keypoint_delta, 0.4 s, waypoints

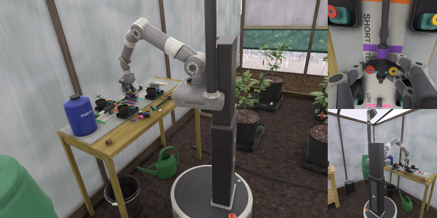R -342 733 1689, 0 100 0, -82 0 57, 86, tips 0 -57 176, 30 23 178, 0 53 178, -30 22 178. Base. Camera 794, -5 47 88, 99 11 0

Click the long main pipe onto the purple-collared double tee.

R501500501518500487482500513t500490500i500513501m500511500r500512501 B500500500
